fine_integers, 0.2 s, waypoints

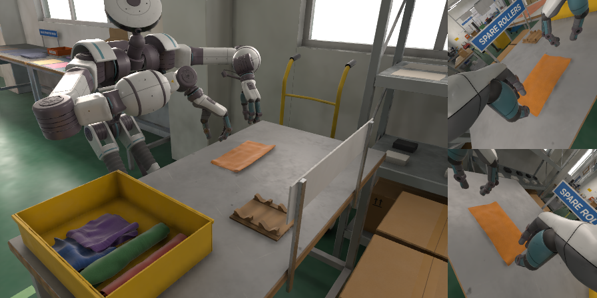R 655 -46 973, 0 -1 -100, 88 48 -1, 30, tips 21 33 154, 30 83 155, 6 83 154. L 643 207 972, 0 0 -100, -89 46 0, 30, tips 21 -33 153, 30 -83 155, 6 -83 154. Base. Camera 1429 -954 1465, -57 71 -42, 78 63 1
65529,-4553,97264,15979,27014,-127,2962,2120,3287,15363,2971,8282,15462,563,8296,15419,64292,20705,97232,16291,-26808,-25,3018,2096,-3267,15309,3003,-8308,15474,567,-8342,15438,0,0,0

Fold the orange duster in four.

69068,-2590,97142,12674,28795,-85,4606,2119,2449,15362,2970,9139,15462,563,9153,15419,64464,18591,97155,13170,-28488,-63,4562,2099,-2600,15308,3003,-9152,15474,568,-9146,15439,28,1,0
